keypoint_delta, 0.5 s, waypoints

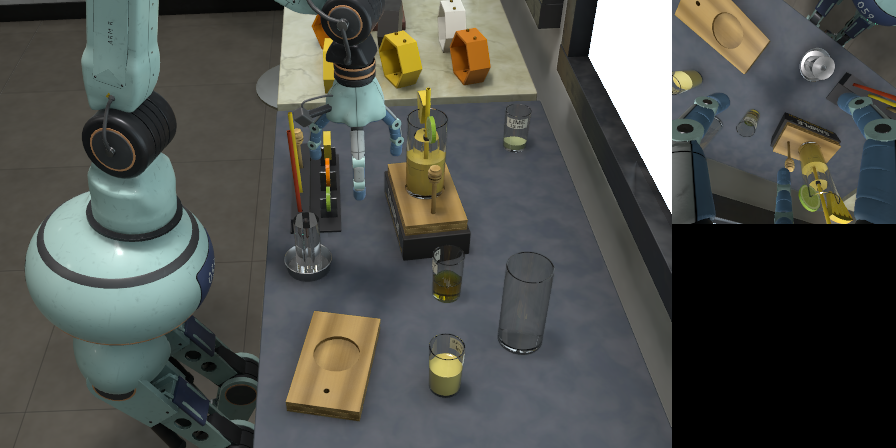R 5 744 1063, 0 100 0, -3 0 100, 128, tips 0 -72 147, 62 36 147, -62 36 147. Base. Camera 997, -2 63 78, 100 4 0

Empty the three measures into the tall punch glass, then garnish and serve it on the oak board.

R587520450500500524502500475t500513500i489493500m511493500 B500500500
